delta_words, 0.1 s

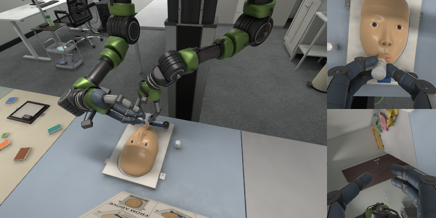R -92 328 297, 94 20 -28, -13 96 26, 30, tips 0 -24 145, 12 23 147, -12 23 147. L -88 485 420, -16 95 -26, -96 -9 27, 9, tips 0 13 144, 12 -14 146, -12 -12 146. Base. Camera 1425, -3 72 69, 100 5 0

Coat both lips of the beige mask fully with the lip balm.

R right 0 open 1t500500500i500500500m500499500 L right 14 down 8 near 4 tipaway 1 tipleft 4 close 9t500478489i500522490m500517492 B500500500
